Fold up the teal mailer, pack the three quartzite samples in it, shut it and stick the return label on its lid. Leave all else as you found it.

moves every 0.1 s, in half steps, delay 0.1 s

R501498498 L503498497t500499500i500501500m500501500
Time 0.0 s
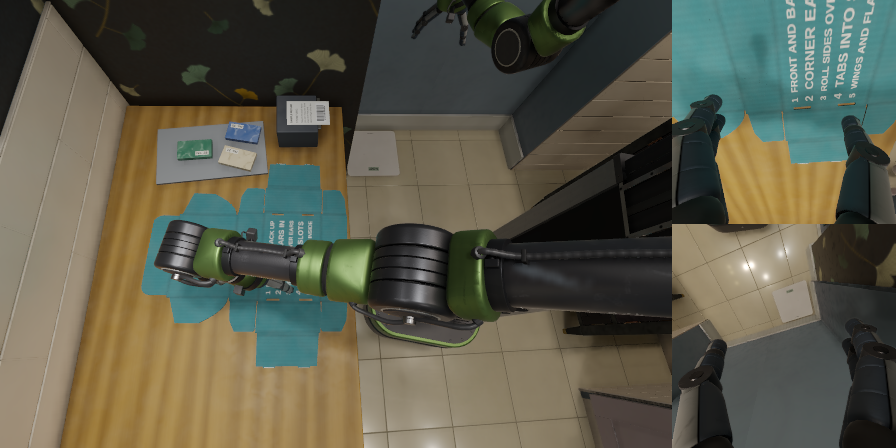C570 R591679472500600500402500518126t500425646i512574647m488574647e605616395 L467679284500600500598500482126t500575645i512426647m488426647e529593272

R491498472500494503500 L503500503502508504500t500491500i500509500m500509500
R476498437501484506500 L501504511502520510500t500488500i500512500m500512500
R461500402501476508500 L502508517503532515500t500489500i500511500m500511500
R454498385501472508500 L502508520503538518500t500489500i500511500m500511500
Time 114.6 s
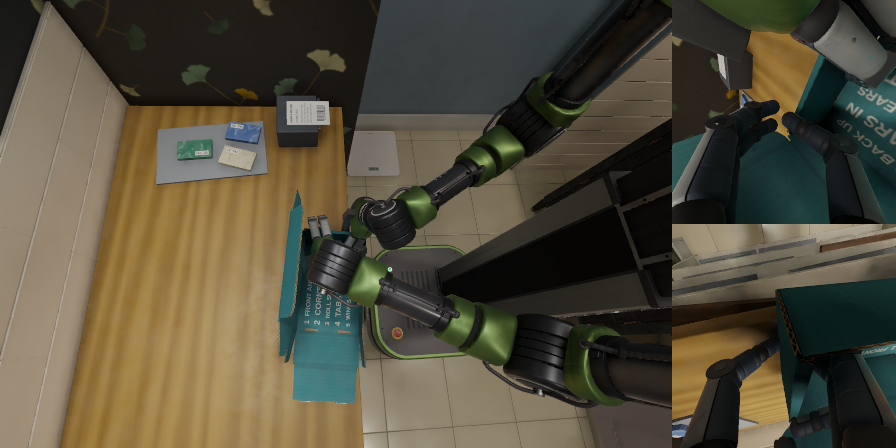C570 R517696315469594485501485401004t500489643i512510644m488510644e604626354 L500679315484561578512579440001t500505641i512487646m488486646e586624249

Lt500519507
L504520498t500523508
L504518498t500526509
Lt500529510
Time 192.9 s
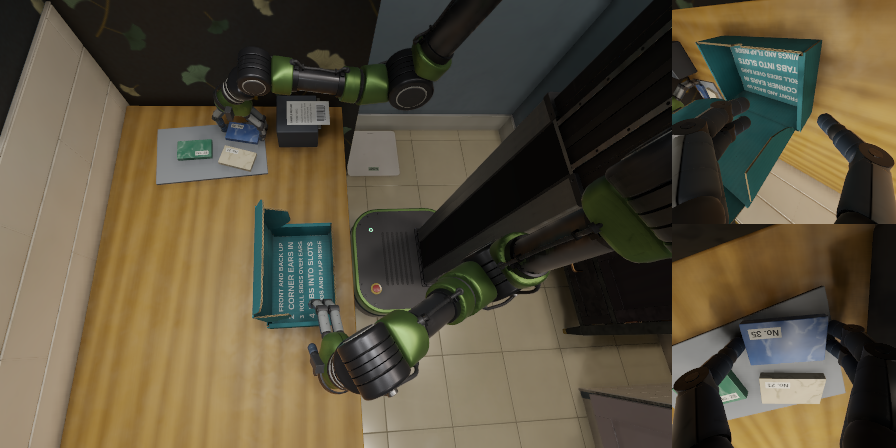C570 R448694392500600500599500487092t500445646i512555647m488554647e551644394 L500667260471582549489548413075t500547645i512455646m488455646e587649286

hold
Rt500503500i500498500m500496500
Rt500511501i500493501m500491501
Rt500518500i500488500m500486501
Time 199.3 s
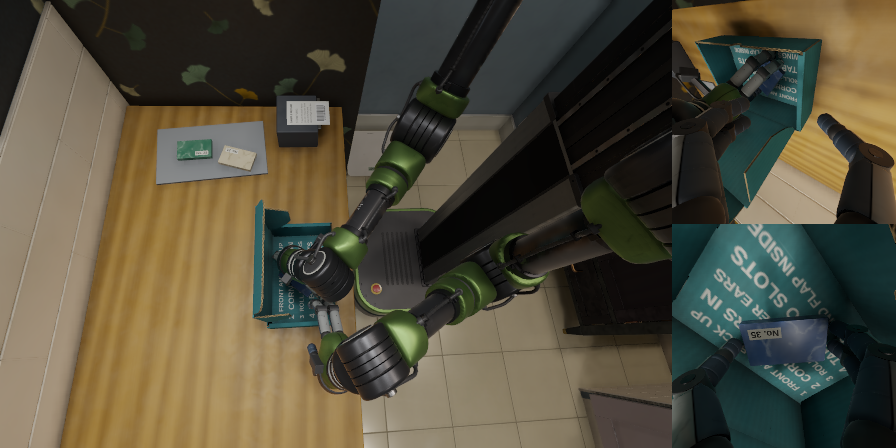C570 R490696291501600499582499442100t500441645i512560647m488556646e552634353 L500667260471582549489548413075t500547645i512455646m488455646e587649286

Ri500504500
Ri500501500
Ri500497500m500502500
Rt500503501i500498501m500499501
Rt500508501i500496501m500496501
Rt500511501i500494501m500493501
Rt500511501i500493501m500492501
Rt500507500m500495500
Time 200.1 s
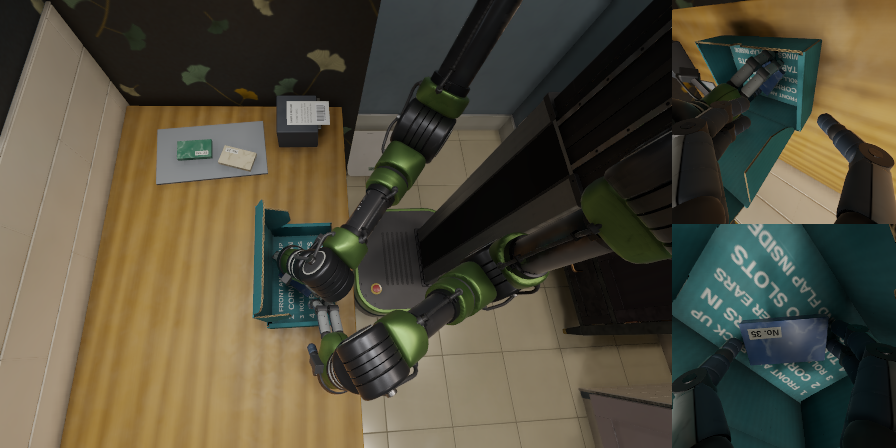C570 R490696291501600499582499442090t500447646i512556648m488553647e552633353 L500667260471582549489548413075t500547645i512455646m488455646e587649286

R503496503t500503500i500497500m500495500
R503486503t500501500i500498500
R503460503
R503424503499500502500t500497499i500503499m500499499
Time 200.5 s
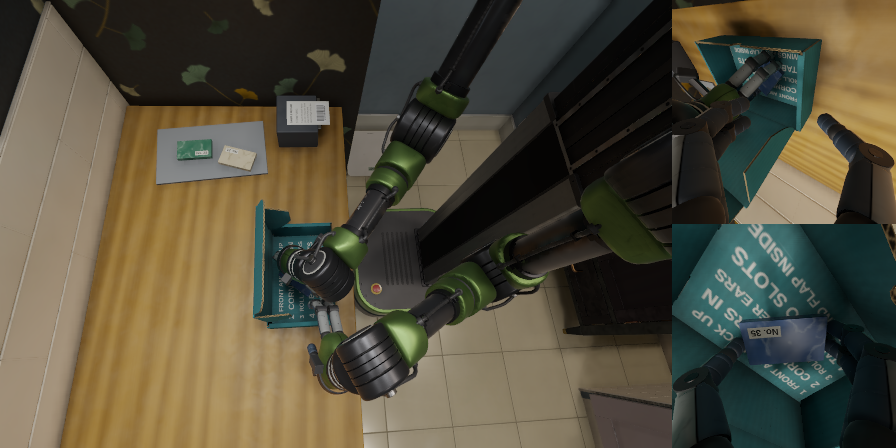C570 R490692291501600499582499442088t500448646i512554648m488551647e552634353 L500667260471582549489548413075t500547645i512455646m488455646e587649286

R508402506491500505500
R516396515481500510500t500495500m500507500
R529412534477500512500t500495500m500507500
R536442547484502510500i500501500
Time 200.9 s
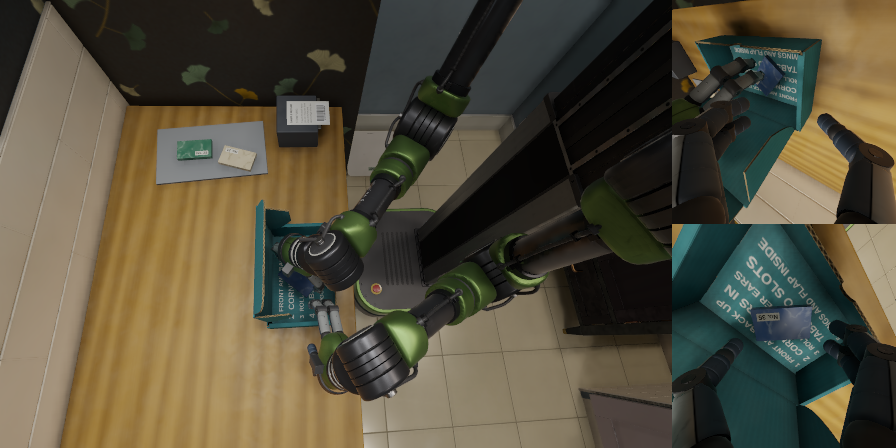C570 R493676294495599489582498443097t500442646i512557647m488556647e556637359 L500667260471582549489548413075t500547645i512455646m488455646e587649286

R528472538
hold
hold
hold
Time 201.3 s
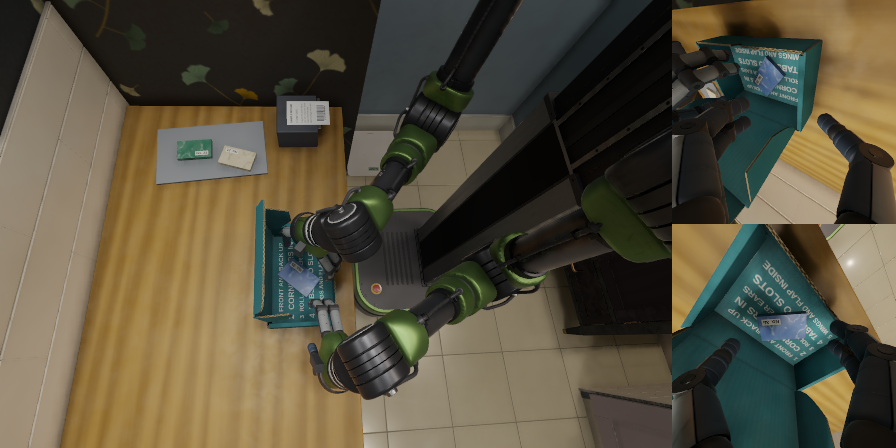C570 R496674297494599488581498442099t500441645i512557647m488557647e559640364 L500667260471582549489548413075t500547645i512455646m488455646e587649286

hold
hold
R510494519
R522488536500502500500 L503496505
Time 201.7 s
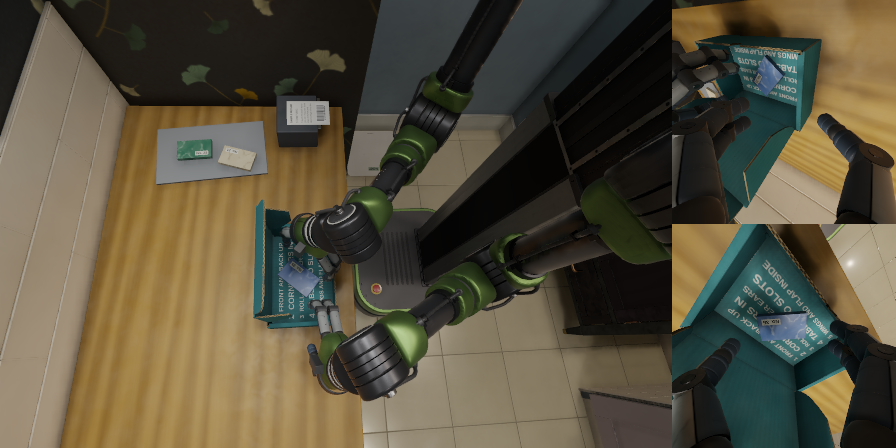C570 R496674298494599488581498442099t500441645i512557647m488557647e560641364 L500667260471582549489548413075t500547645i512455646m488455646e587649286

R539486563498504499500
R548484583498506499500t500501500m500499500
R535488609500506500500t500505500i500497500m500497500
R514490625500508500500t500503500
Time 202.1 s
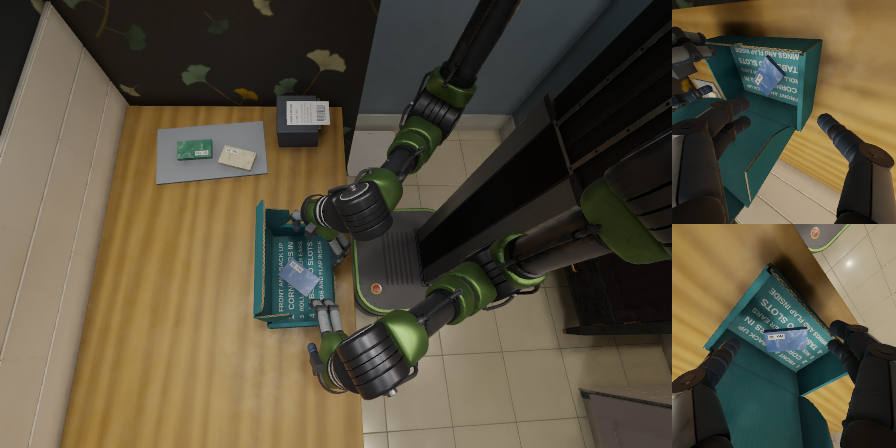C570 R502672310494599487580497440097t500443645i512557647m488556646e566645374 L500666260471582549489548413075t500547645i512455646m488455646e587649286

R496492636500508500500t500505501i500496501m500496501
R489494640500510500500t500511501i500492501m500491501
R486494641502510501500t500502500i500499500m500499500
R483494638502512501500t500506500i500496500m500495500
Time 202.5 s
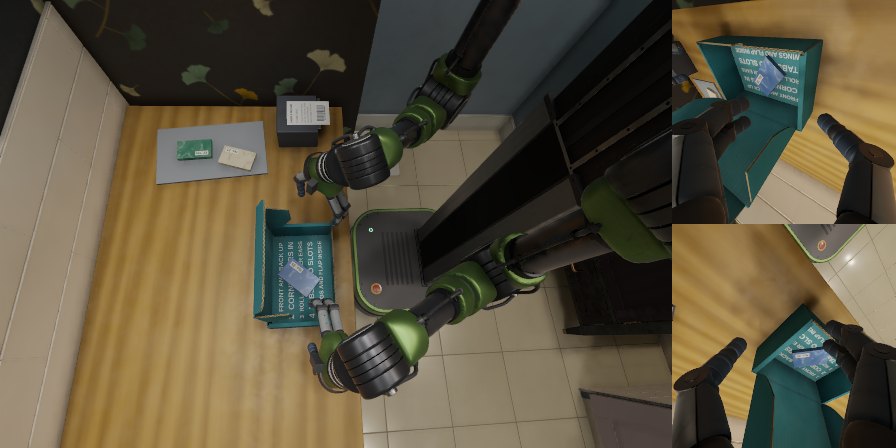C570 R500671333493599487576497436082t500451646i512551647m488550647e572648387 L500666260471582549489548413075t500547645i512455646m488455646e587649286

R458496615502520501500t500499499i500501499m500500499
R427496593500530500500i500498499m500498499
R398496572502540501500t500502500m500499500
R383496562502546501500t500502500i500497500m500498500
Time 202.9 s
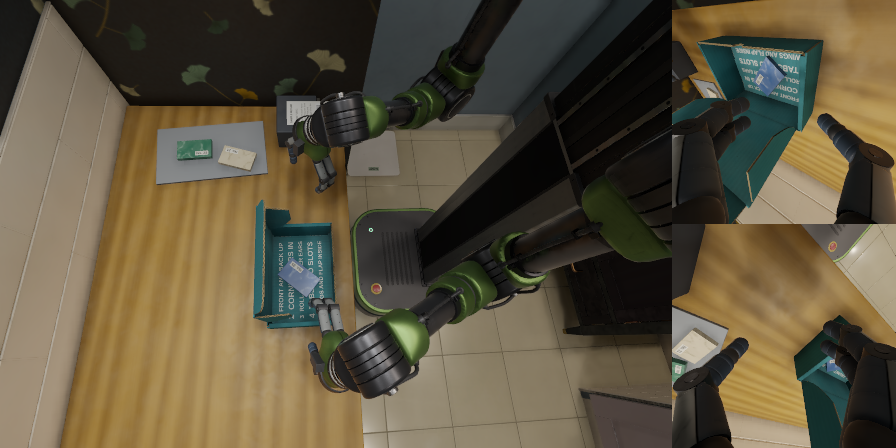C570 R489670351491599488566497425081t500451645i512550646m488548646e571648389 L500666261471582549489548413075t500547645i512455646m488455646e587649286

R378496558503548500500t500503500m500497500
R379496557502548501500t500508500i500494500m500493500
R379496557502548501500t500501500i500499500m500499500
R385496556500548503500t500509499i500492500m500493500
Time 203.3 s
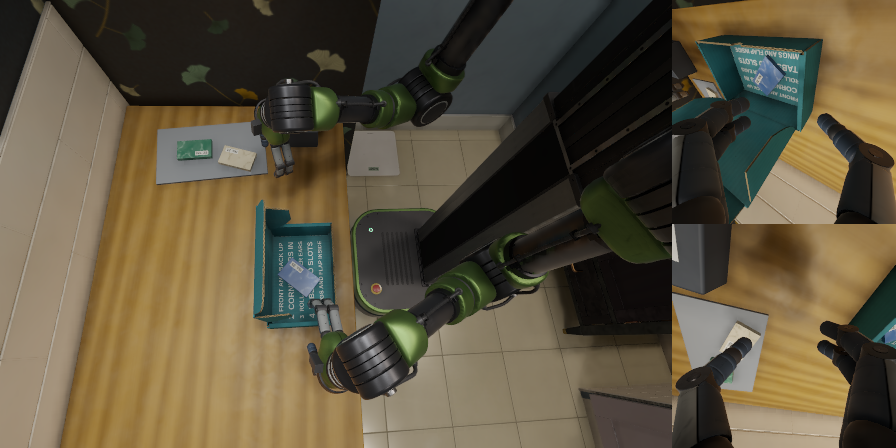C570 R466670361488599492539497408071t500457646i512546647m488544647e555644384 L500666260471582549489548413075t500547645i512455646m488455646e587649286

R411504546498546506500t500498500i500499500m500501500
R438512535495546509500m500501500
R460520527494546513500
R467520522493546515500i500501500
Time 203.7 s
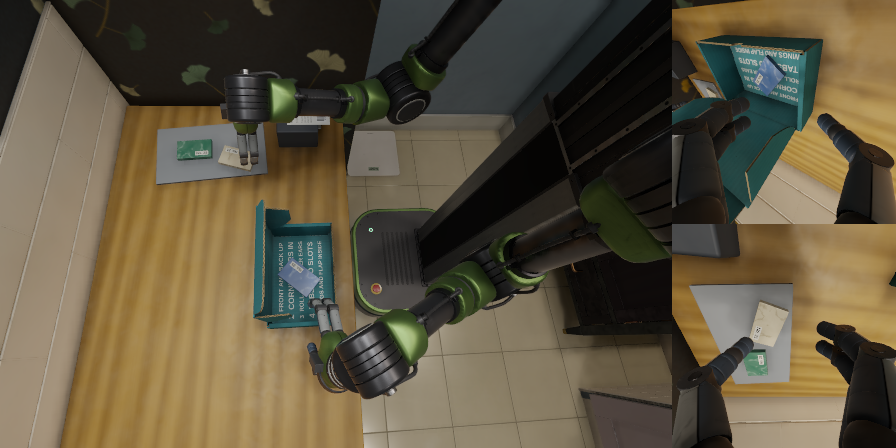C570 R455672366483598493516496401071t500456646i512544647m488544647e545641382 L500666261471582549489548413075t500547645i512455646m488455646e587649286

R471522523493546515500
R471522520493544515500
R470522522493544515500
R471520520493542512500
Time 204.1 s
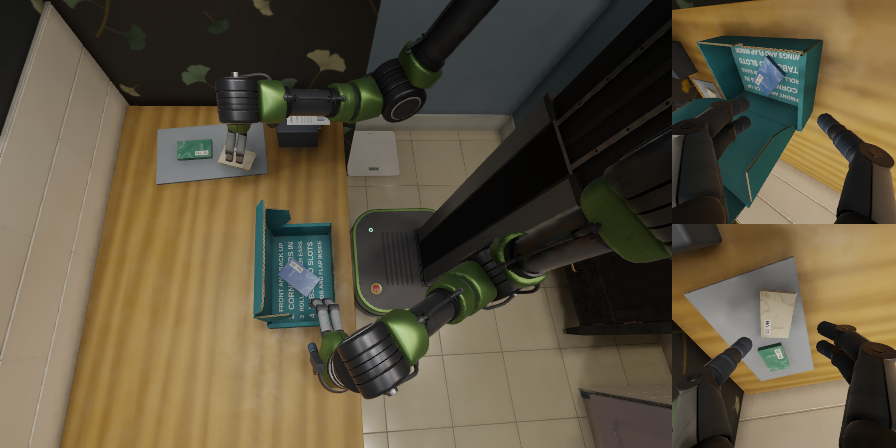C570 R449676370473596495490492401072t500455646i512544647m488544647e542640383 L500666261471582549489548413075t500547645i512455646m488455646e587649286

R480514515495530509500
hold
R500502503499506502500
R502498501
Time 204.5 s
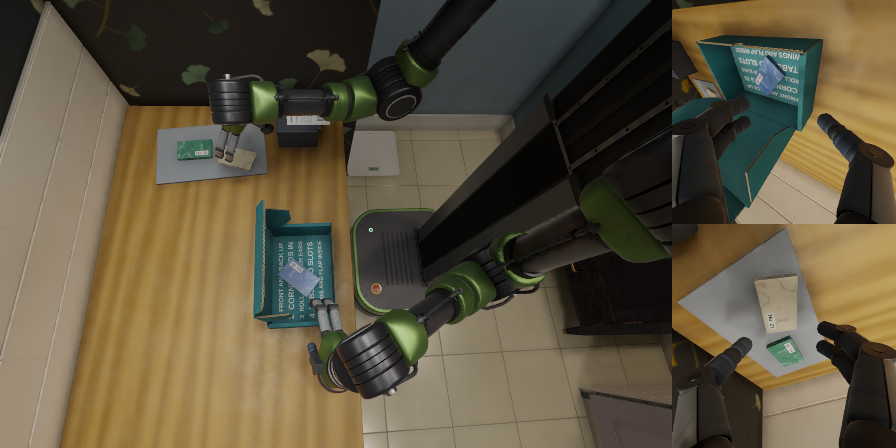C570 R446678372469595497477489403072t500455646i512544647m488544647e541639383 L500666261471582549489548413075t500547645i512455646m488455646e587649286

hold
hold
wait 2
L504496501
L507494501
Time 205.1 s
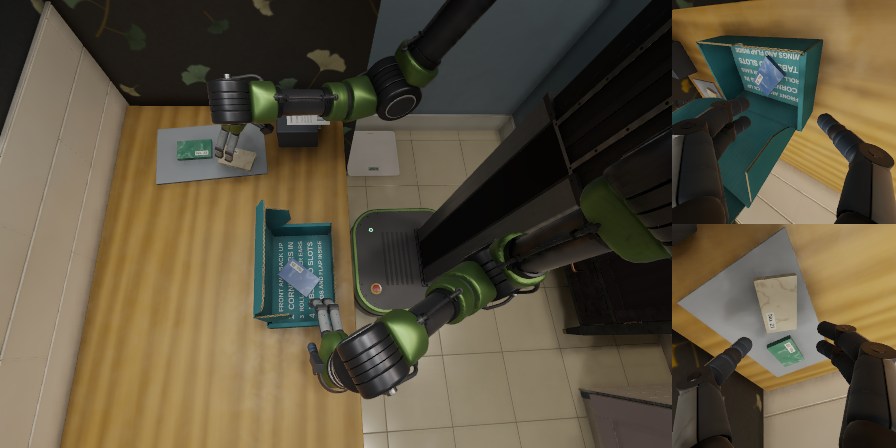C570 R446677372469595497477489403072t500455646i512544647m488544647e540639383 L500666261471582549489548413075t500547645i512455646m488455646e587649286

hold
L506498502
hold
hold
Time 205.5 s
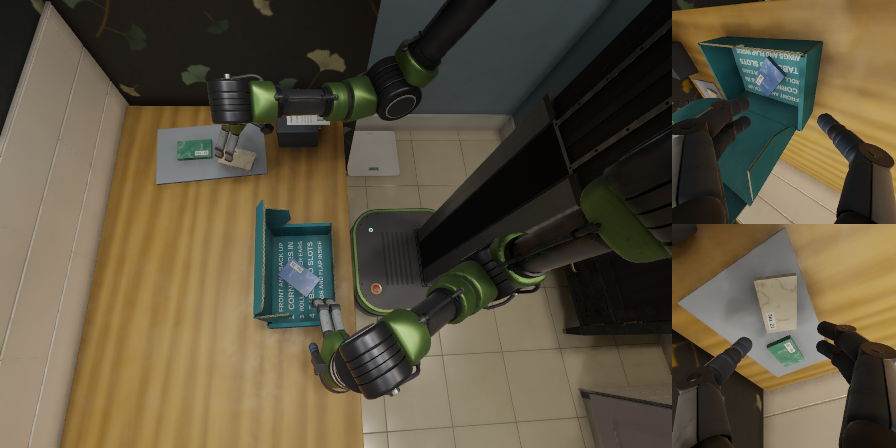C570 R446677372469595497477489403072t500455646i512544647m488544647e540639383 L501666261471582549489548413075t500547645i512455646m488455646e587649287

R502504501501500498500t500501500i500499500m500499500
R500530500503500484500
R498560499504500473500t500503500i500497500m500497500
R500582500506500471500t500506500i500496500m500496500
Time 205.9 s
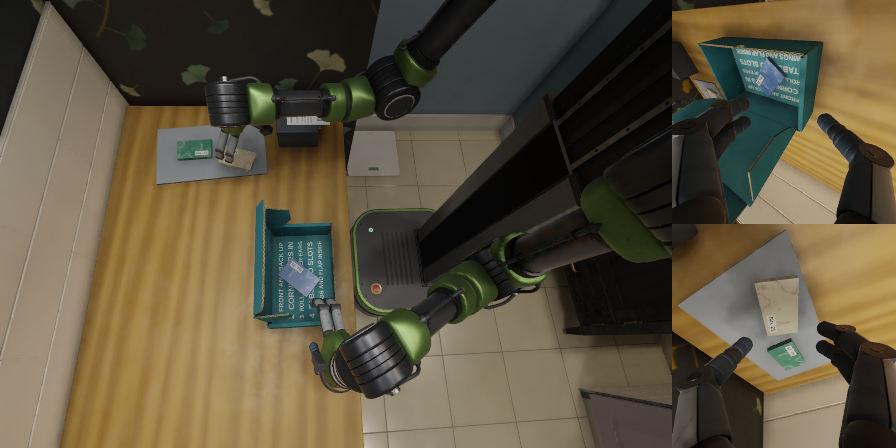C570 R446684371478598499476493403068t500457646i512543647m488542647e537637382 L501666261471582549489548413075t500547645i512455646m488455646e587649287

R500584500504500480500t500503500
R502566501502500488500t500505500i500496500m500496500
R504540501t500500499i500499500m500499500
R504518501t500499500
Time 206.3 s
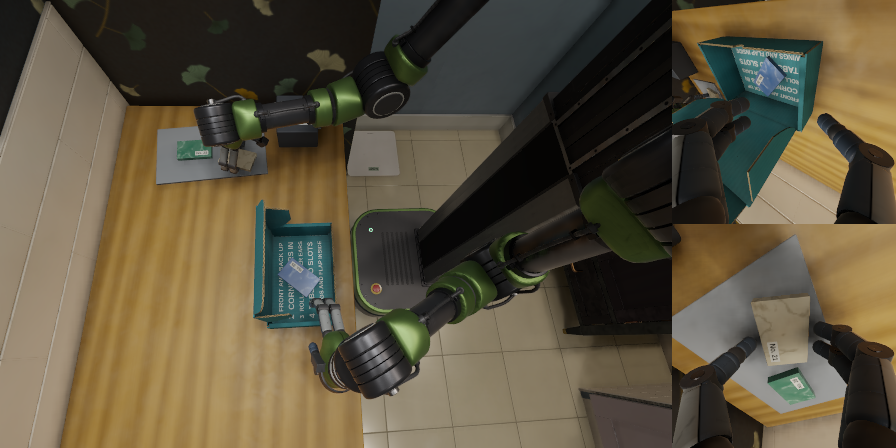C570 R446694371485599500476497403061t500461645i512539647m488539647e533634381 L501666261471582549489548413075t500547645i512455646m488455646e587649287

hold
hold
hold
Rt500502500i500498500m500498500
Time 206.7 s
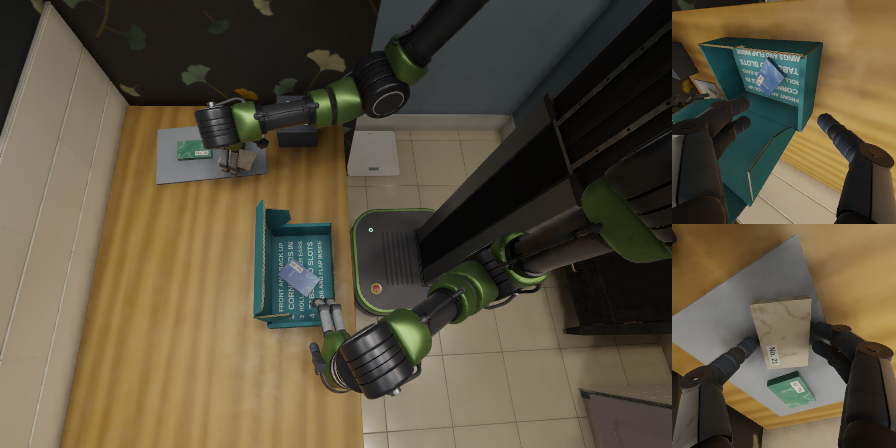C570 R446694371485599501476497403062t500461645i512539647m488539647e532634380 L501666261471582549489548413075t500547645i512455646m488455646e587649287

R503506503t500506500i500496500m500496500
Rt500509499i500493499m500493499
Rt500510499m500494499
Rt500514498i500489499m500490499
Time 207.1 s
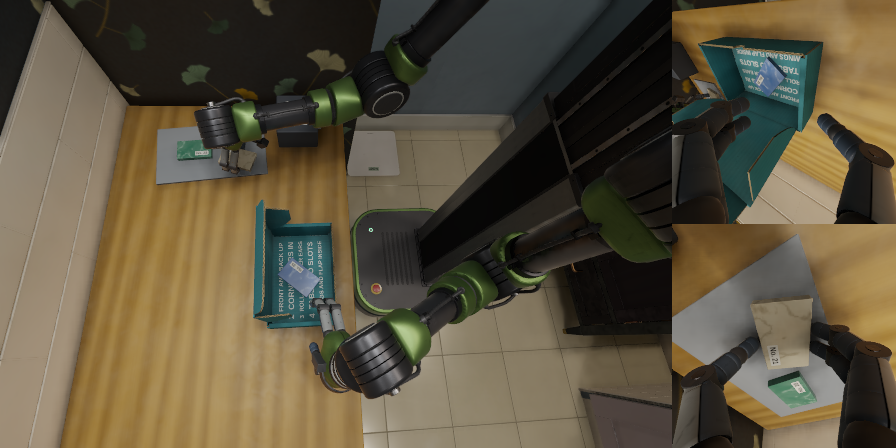C570 R446694372486599501476497403051t500466644i512535646m488534646e532634381 L501666261471582549489548413075t500547645i512455646m488455646e587649287

Rt500510498i500493499m500493499
Rt500513498i500491499m500491499
Rt500514497i500490498m500490498
Rt500521495i500485497m500485497
Rt500522494i500483497m500483497
Rt500524493i500481496m500481496
Rt500524493i500480496m500480496
R503502500
R503494500
R503474500499500504500
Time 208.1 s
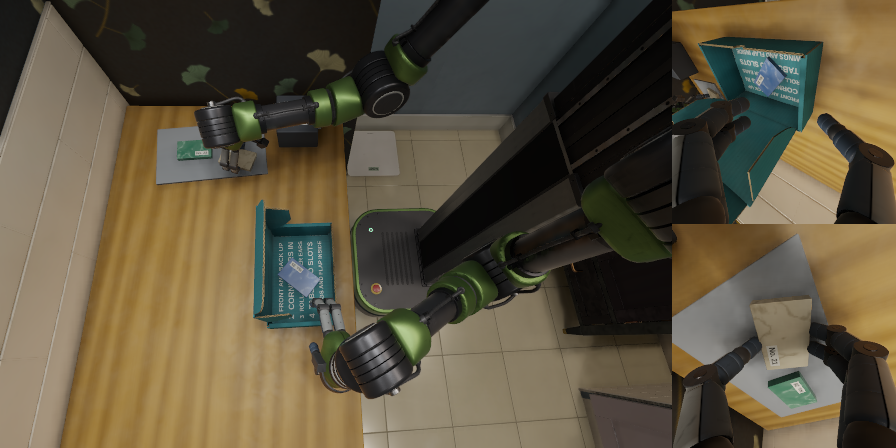C570 R446694372486599500476497403049t500468644i512534646m488533646e532634381 L501666261471582549489548413075t500547645i512455646m488455646e587649287

R504442501498500512500
R504430501496500515500
R506446502497500510500
hold
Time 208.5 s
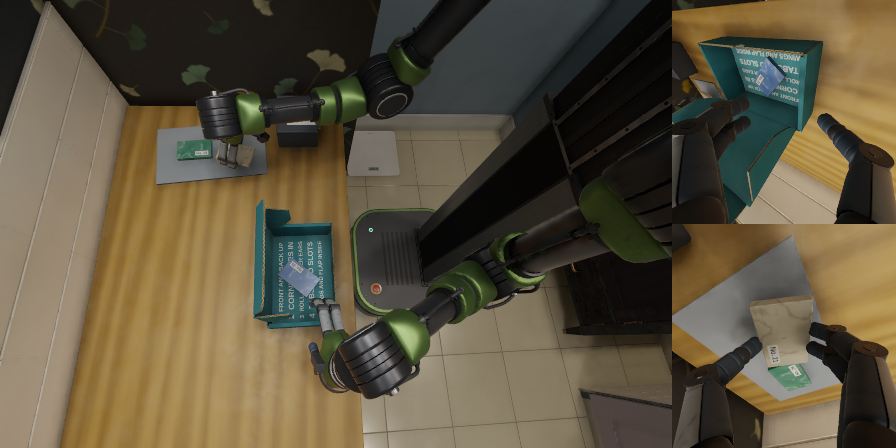C570 R446685371479598498476493403046t500469644i512535647m488530646e536636382 L501666261471582549489548413075t500547645i512455646m488455646e587649287

Rt500522494i500478495m500486497
hold
Rt500521495m500487497
hold
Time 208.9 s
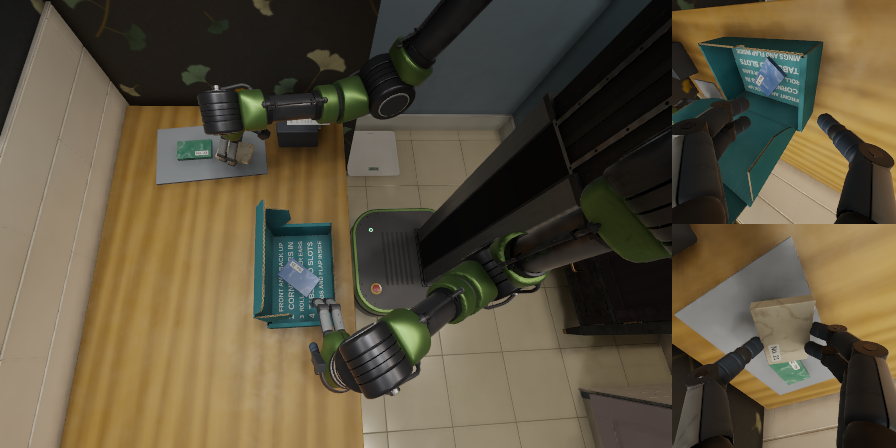C570 R446685372479598498476493403046t500469644i512535647m488530646e536636382 L501666261471582549489548413075t500547645i512455646m488455646e587649287

hold
R511480496501484498500
R518464491503468497500t500519495i500479495m500487497
R523452488504456495500
